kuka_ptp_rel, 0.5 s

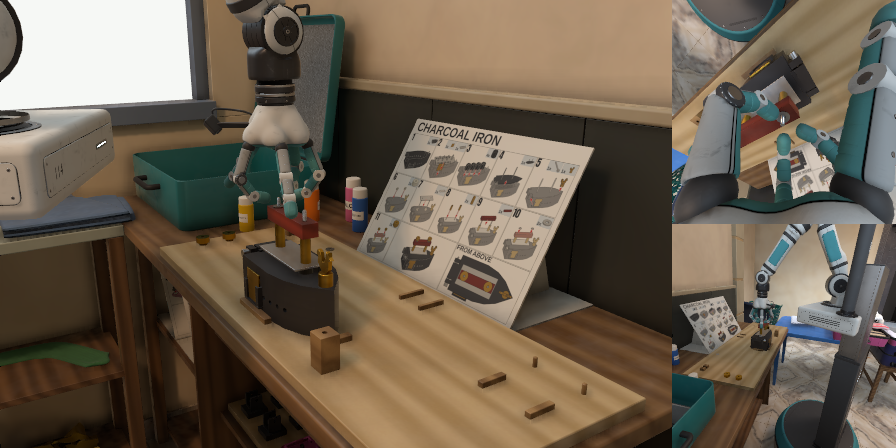R joints -30 19 129 0 32 5, 406 204 183, 0 0 -100, 90 43 0, 30, tips 0 -23 132, 111 -36 131, 13 19 132, -14 18 132, -113 -36 129. Torso joints 768. Base. Camera 398 -746 428, 10 95 -29, 99 -10 -1

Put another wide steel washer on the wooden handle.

PTP_REL {A1 -6.23, A2 3.57, A3 -13.55, A4 -0.18, A5 9.92, A6 5.02}
